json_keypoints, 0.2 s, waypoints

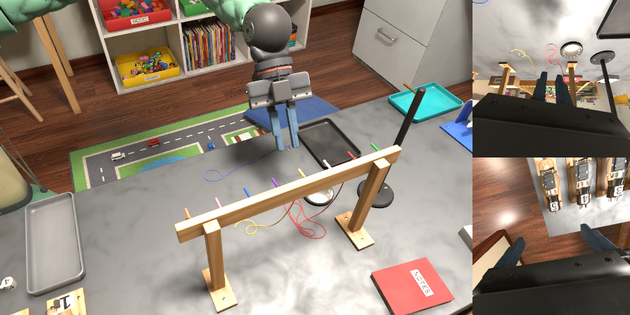R 885 53 178, 0 0 -100, 0 100 0, 110. L 638 854 120, 63 -7 -77, 25 96 11, 17. Camera 1037 585 586, -63 26 -73, 40 92 -1
{"right": {"points": [884.8, 53.6, 297.9, 884.5, -11.7, 178.1, 884.7, 118.3, 177.8]}, "left": {"points": [562.1, 862.6, 212.6, 642.8, 872.1, 122.3, 633.6, 836.2, 118.1]}}

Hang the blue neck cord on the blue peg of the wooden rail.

{"right": {"points": [884.7, 53.2, 297.9, 884.6, -12.0, 178.0, 884.7, 118.0, 177.8]}, "left": {"points": [562.6, 880.8, 208.2, 622.9, 891.6, 103.3, 606.4, 858.6, 97.1]}}
